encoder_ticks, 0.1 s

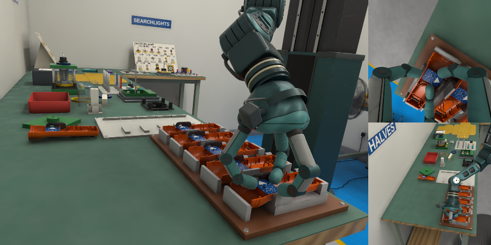R joints -49 7 72 46 -50 113, 282 354 32, -2 17 -99, 8 -98 -17, 36, tips 0 -27 136, 23 13 136, -22 13 136. Torso joints 839. Base. Camera 537 634 225, -35 -90 -27, -94 34 8
1489,2125,2867,2570,1483,3334,36,0,-27,136,23,13,136,-22,13,136,839,0,0,2048

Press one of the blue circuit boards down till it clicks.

1489,2124,2868,2571,1482,3331,40,0,-28,136,24,14,137,-26,15,137,839,0,0,2048
